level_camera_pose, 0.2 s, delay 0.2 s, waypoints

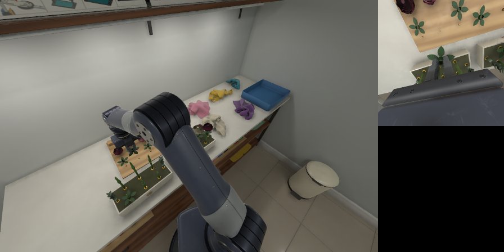R -287 589 399, 0 100 1, 78 0 62, 15. Base. Camera 774, 0 72 69, 100 0 0
R428647350500600501578500562015 B500500500

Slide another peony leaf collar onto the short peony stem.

R436630337500600500578500562000 B500499500
